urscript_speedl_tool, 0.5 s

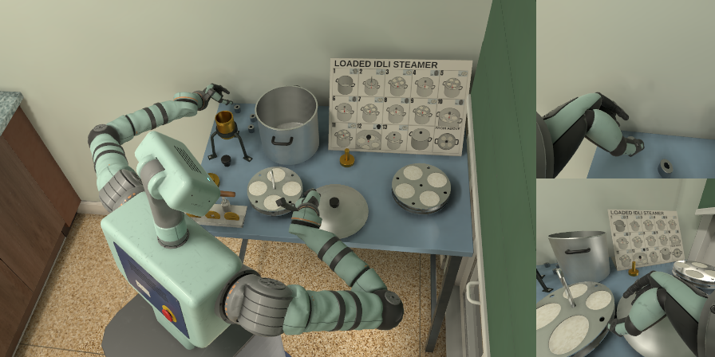R -62 1314 951, -47 71 53, 74 -2 67, 28, tips 12 11 104, 12 67 105, 5 37 62. L -292 1313 1403, 73 65 19, 24 1 -97, 25, tips 13 -13 104, 13 -66 106, 5 -37 62. Base. Camera 1412, -9 78 62, 99 12 0

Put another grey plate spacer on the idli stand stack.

speedl(in_tool([0.000, 0.000, 0.000, 0.00, 0.00, 0.00]), a=5) # right
rq_move(167) # right
set_thumb([0.000, 0.000, 0.000]) # right
set_index([0.000, 0.000, 0.000]) # right
set_middle([0.000, 0.000, 0.000]) # right
speedl(in_tool([-0.061, -0.037, 0.054, 0.14, 0.02, -0.14]), a=5) # left
rq_move(175) # left
set_thumb([0.000, 0.000, 0.000]) # left
set_index([0.000, 0.000, 0.000]) # left
set_middle([0.000, 0.000, 0.000]) # left
set_base([0.000, 0.000, 0.000])
